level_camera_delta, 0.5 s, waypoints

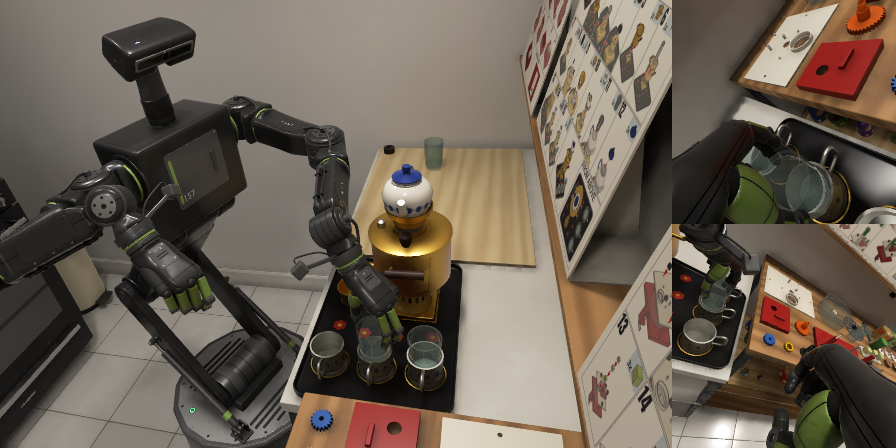R -319 571 625, 0 100 0, 83 0 -56, 8, tips 17 31 106, 18 64 108, 7 43 74, -10 41 66, -22 39 60. L -12 711 663, -2 100 1, -72 -2 70, 58, tips 15 -9 125, 24 -82 126, 6 -82 126, -10 -43 56, -22 -42 51. Base. Camera 827, -7 56 82, 99 12 0

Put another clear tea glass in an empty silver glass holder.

R500499500500500500501t499500501i500500500m500500500r500500500l500500500 L500513501500500500485t499485498i500507500m500507499r500500500l500500500 B500500500
